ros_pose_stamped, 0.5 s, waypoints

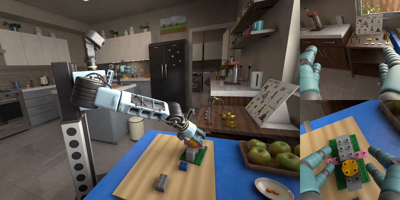R 511 -467 104, 60 32 -73, 47 -88 0, 64, tips 19 -40 131, 19 40 131, -19 39 131, -19 -39 131. L 377 421 424, 91 -38 -19, -40 -90 -14, 112, tips 19 66 131, 19 -66 131, -19 -66 131, -19 66 131. Base. Camera 180 -997 439, 23 95 -23, 97 -25 -6
right_pose: {position: {x: 0.5108, y: -0.4669, z: 0.1042}, orientation: {x: -0.903, y: -0.225, z: -0.355, w: 0.091}}
right_gripper: {position: 0.0637}
right_thumb: {thumb_x: 0.0186, thumb_y: -0.0401, thumb_z: 0.1312}
right_index: {index_x: 0.0186, index_y: 0.0398, index_z: 0.1309}
right_middle: {middle_x: -0.0186, middle_y: 0.0387, middle_z: 0.1310}
right_ring: {ring_x: -0.0186, ring_y: -0.0389, ring_z: 0.1311}
left_pose: {position: {x: 0.3767, y: 0.4214, z: 0.4239}, orientation: {x: 0.744, y: -0.203, z: 0.632, w: 0.081}}
left_gripper: {position: 0.1117}
left_thumb: {thumb_x: 0.0186, thumb_y: 0.0661, thumb_z: 0.1310}
left_index: {index_x: 0.0186, index_y: -0.0662, index_z: 0.1310}
left_middle: {middle_x: -0.0186, middle_y: -0.0662, middle_z: 0.1310}
left_ring: {ring_x: -0.0186, ring_y: 0.0662, ring_z: 0.1310}
base: {forward: 0.0000, left: 0.0000, turn_left: 0.000}

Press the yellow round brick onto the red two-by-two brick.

right_pose: {position: {x: 0.4947, y: -0.5097, z: 0.1563}, orientation: {x: -0.896, y: -0.242, z: -0.359, w: 0.098}}
right_gripper: {position: 0.0993}
right_thumb: {thumb_x: 0.0186, thumb_y: -0.0581, thumb_z: 0.1312}
right_index: {index_x: 0.0186, index_y: 0.0578, index_z: 0.1309}
right_middle: {middle_x: -0.0186, middle_y: 0.0577, middle_z: 0.1310}
right_ring: {ring_x: -0.0186, ring_y: -0.0579, ring_z: 0.1311}
left_pose: {position: {x: 0.3766, y: 0.4216, z: 0.4237}, orientation: {x: 0.744, y: -0.203, z: 0.632, w: 0.081}}
